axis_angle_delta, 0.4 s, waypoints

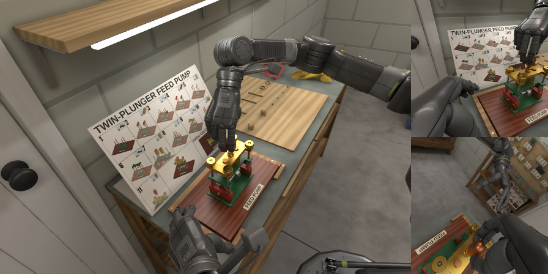R 523 -81 193, 0 -1 -100, 2 100 -1, 20, tips 14 29 124, 24 65 125, 6 64 125, -10 40 63, -21 39 57. L 519 138 152, -13 -60 -79, -89 43 -18, 96, tips 15 12 123, 21 -106 124, 4 -106 125, -13 -107 122, -28 -104 102. Base. Camera 426 362 610, 26 -71 -65, -96 -28 -8

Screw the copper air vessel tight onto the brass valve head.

right position: -0.1 0.0 0.1; rotation: 0.00 0.00 -1.00 48.4; gripper: 0.5; thumb: 0.3 1.5 -0.4; index: -0.2 -1.0 -0.3; middle: 0.0 -0.7 -0.3; ring: 0.0 0.0 -0.5; little: 0.1 0.1 -0.3
left position: 0.0 0.0 0.0; rotation: 0.78 -0.40 0.48 0.1
base: 0.0 0.0 0.0
